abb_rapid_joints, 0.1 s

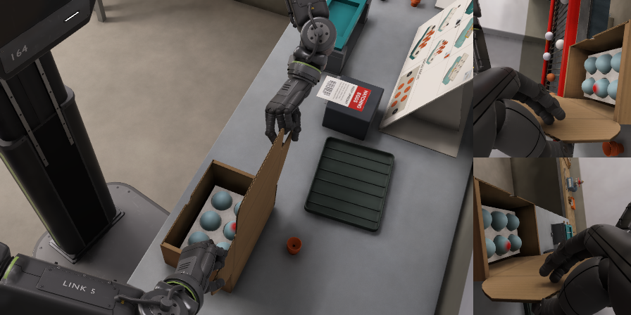R joints 75 33 -96 58 -32 68 39, 574 -104 197, 30 50 -81, -70 69 17, 22, tips 11 20 104, 20 54 105, 6 56 105, -8 34 56, -18 33 51. L joints 86 59 -116 93 -22 37 42, 513 193 196, 47 -34 -81, 37 91 -17, 22, tips 12 -20 104, 20 -53 105, 5 -57 105, -8 -34 56, -18 -33 50. Torso joints 902. Base. Camera 797 -353 989, -34 46 -82, 80 60 0
T_ROB_R: MoveAbsJ [75.1,32.5,-96.4,58.0,-32.4,68.1,38.9], vmax, fine, tool0;
T_ROB_R: g_MoveTo 22.3;
T_ROB_R: Set_thumb [11.1,20.3,104.4];
T_ROB_R: Set_index [20.0,54.0,105.4];
T_ROB_R: Set_middle [5.5,56.4,105.5];
T_ROB_R: Set_ring [-8.0,34.3,55.6];
T_ROB_R: Set_little [-18.0,32.8,50.5];
T_ROB_L: MoveAbsJ [85.6,59.2,-115.7,92.9,-21.6,37.4,41.8], vmax, fine, tool0;
T_ROB_L: g_MoveTo 21.9;
T_ROB_L: Set_thumb [11.6,-20.3,104.2];
T_ROB_L: Set_index [19.8,-52.6,105.4];
T_ROB_L: Set_middle [5.5,-57.1,105.2];
T_ROB_L: Set_ring [-8.3,-33.8,55.6];
T_ROB_L: Set_little [-17.9,-33.0,50.4];
Set_torso [902.3];
Set_base [0.0,0.0,0.0];

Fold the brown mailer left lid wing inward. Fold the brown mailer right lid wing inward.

T_ROB_R: MoveAbsJ [75.1,34.8,-96.8,62.3,-32.2,64.2,42.9], vmax, fine, tool0;
T_ROB_R: Set_thumb [12.4,18.5,104.5];
T_ROB_R: Set_index [20.0,49.0,105.4];
T_ROB_R: Set_middle [5.4,57.3,105.5];
T_ROB_R: Set_ring [-8.0,34.3,55.7];
T_ROB_R: Set_little [-17.7,33.6,50.1];
T_ROB_L: MoveAbsJ [85.7,60.6,-116.1,95.6,-21.0,33.8,44.0], vmax, fine, tool0;
T_ROB_L: g_MoveTo 20.9;
T_ROB_L: Set_thumb [12.4,-19.6,104.3];
T_ROB_L: Set_index [19.8,-47.6,105.4];
T_ROB_L: Set_middle [5.0,-58.0,105.2];
T_ROB_L: Set_ring [-8.4,-33.1,55.5];
T_ROB_L: Set_little [-17.5,-32.2,49.9];
Set_base [0.0,0.1,0.0];
